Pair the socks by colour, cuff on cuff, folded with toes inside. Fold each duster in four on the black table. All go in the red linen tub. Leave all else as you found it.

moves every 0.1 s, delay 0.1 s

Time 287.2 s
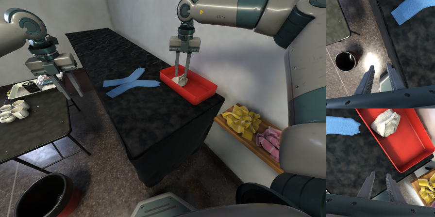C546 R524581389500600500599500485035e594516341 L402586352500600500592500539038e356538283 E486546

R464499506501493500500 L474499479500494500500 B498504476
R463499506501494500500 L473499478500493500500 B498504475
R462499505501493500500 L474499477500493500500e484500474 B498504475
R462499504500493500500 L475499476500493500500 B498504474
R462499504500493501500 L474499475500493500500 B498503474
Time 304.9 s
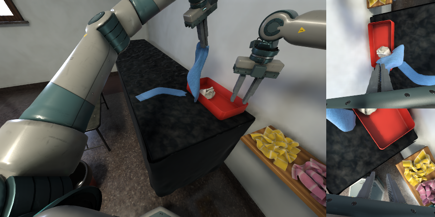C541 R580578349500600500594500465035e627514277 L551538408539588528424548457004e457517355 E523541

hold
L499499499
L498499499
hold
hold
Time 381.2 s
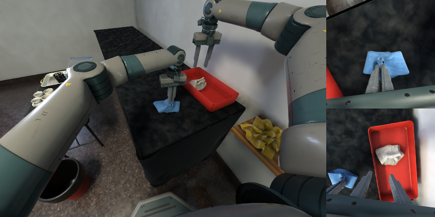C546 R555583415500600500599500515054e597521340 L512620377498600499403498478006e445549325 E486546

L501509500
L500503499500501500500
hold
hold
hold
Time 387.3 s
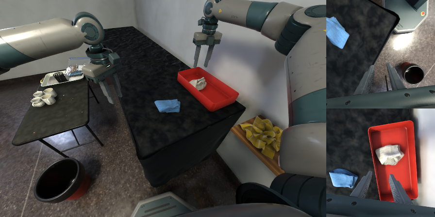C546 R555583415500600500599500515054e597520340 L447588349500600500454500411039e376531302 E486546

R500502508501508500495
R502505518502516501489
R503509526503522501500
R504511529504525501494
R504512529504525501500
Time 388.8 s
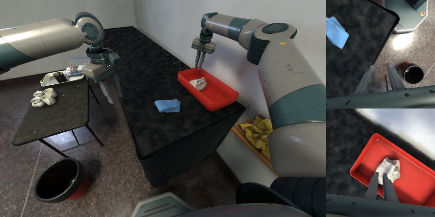C546 R559598439500599513576508436008e584531348 L447588348500600500454500411039e377531302 E486546

R502520509505525501492
R502520506504525501500
R501521504504525501500
R501523501503518501500
R501527499
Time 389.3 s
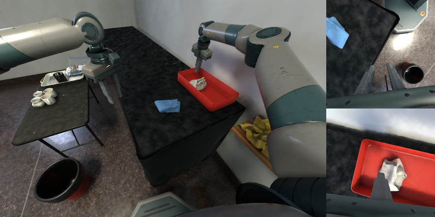C546 R560606443504598518550513415000e583534349 L447588348500600500454500411039e377531302 E486546

R501531497500504500500
R501535497
R501535496499501499500
R501533496
R501527497499500499500
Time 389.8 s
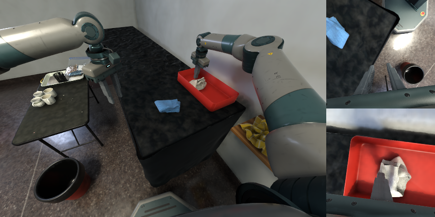C546 R561618443505598517545513412000e583539350 L447588348500600500454500411039e377531302 E486546

R500520497
R500512497499500500500
R500505498499500500510
R500502497498500499509
R500500496497500499510
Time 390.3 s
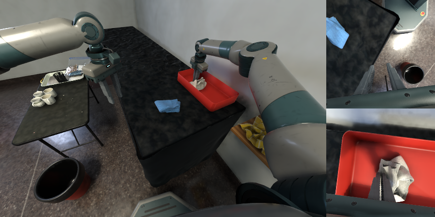C546 R561625442505599516545512411010e582544350 L447588349500600500454500411039e377531302 E486546

R501501495496501498500
R502500494495501498510
R503500493495501497500
R503500492495501497507
R503500492495501497500
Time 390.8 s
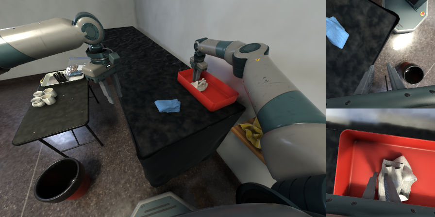C546 R562625441508599510544506410028e578545352 L447588349500600500454500411039e377531302 E486546

R503500492495500497508
R503499492
R504499492497500498508
R504499492
R504499491499501499508
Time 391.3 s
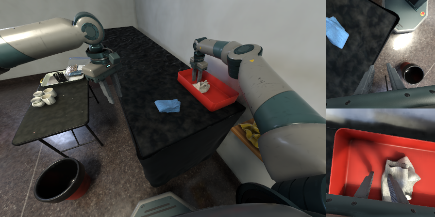C546 R563625439511599505544500410044e574547352 L447588348500600500454500411039e377531302 E486546

R503499491499501499500
R503499490499500499508
R504498491
R503498491499500500508
R503498491498500500500
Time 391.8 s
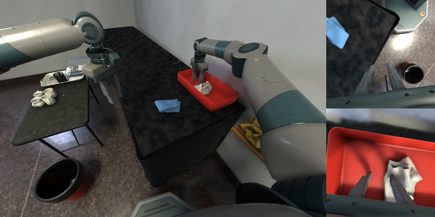C546 R564625436512599503543498410059e577545352 L447588348500600500454500411039e377531302 E486546

R503498491498500499509
R503498492
R503498493499500499508
R502499494499501499500
R501499495
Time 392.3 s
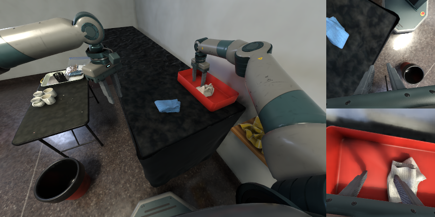C546 R565625434513599501543495410084e579544351 L447588348500600500454500411039e377531302 E486546

hold
R500499497499500500500
hold
hold
hold
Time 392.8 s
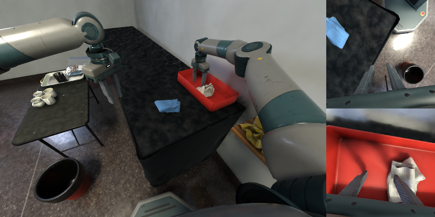C546 R566625433513599500543494410084e579544351 L447588348500600500454500411039e377531302 E486546

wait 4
R500499498
hold
hold
R499481499501499501496
R498465501502498501493
R498450502502497502500
R498447501502496502500
R498450501502496502500
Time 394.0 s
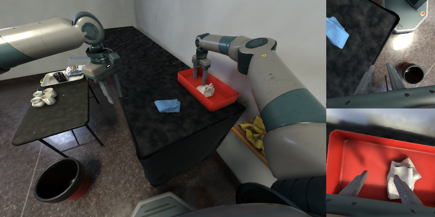C546 R565618433512599501544496411084e580540350 L447588348500600500454500411039e377531302 E486546

R498456500502496502493
R499466500502497502500
R498475499502496502500
R496484495501491503500e506490496
R492491490501486503497
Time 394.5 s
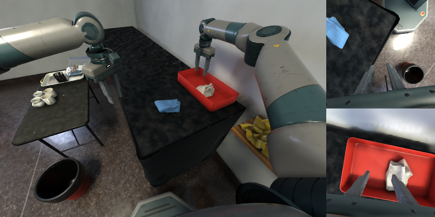C546 R565602434509599504549499413070e582532349 L447588349500600500454500411039e377531302 E486546

R485496481500482504500
R478499472500480505500
R471500463500479505500
R466500456500479505497
R461499449500479505500
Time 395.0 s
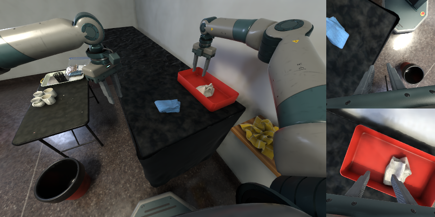C546 R559601428503600507567503426067e592528345 L447588348500600500454500411039e377532302 E486546

R457500444500479506500
R455500441500478506500
R455501441499478506497e518496490
R456501442499478505500
R458501444499479505500
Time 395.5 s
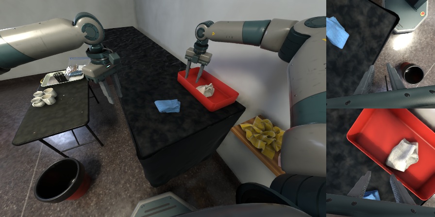C546 R545601410496600508583508445061e604526339 L447588349500600500454500411039e377532302 E486546

R462502449499479505500
R467503454499479506500
R472507461499481506500
R476512466500483506497
R479520470500485506500
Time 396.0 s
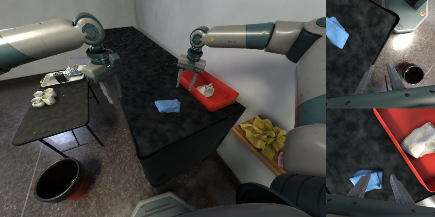C546 R529603389486599505595514474061e608526337 L447588349500600500454500411039e377532302 E486546

R481528473500486506500e504517502
R482534476500486507500e503520503
R484536478501487507500
R489527484501490505500
hold
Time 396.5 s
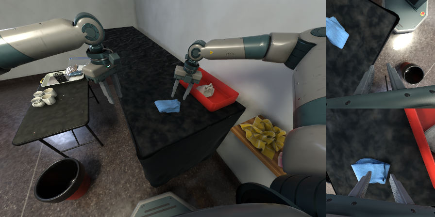C546 R521613379478597501597522493058e610532337 L447588349500600500454500411039e377532302 E486546

hold
R499501498
hold
hold
hold
hold
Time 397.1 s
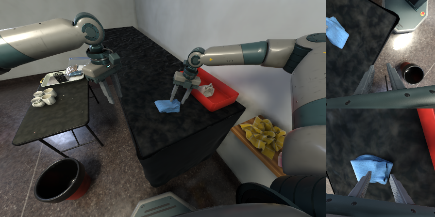C546 R520618377475597501597525498058e611535338 L447588349500600500454500411039e377532302 E486546

hold
R500499500
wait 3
R499510501
R500520503
R500526504
R500526504
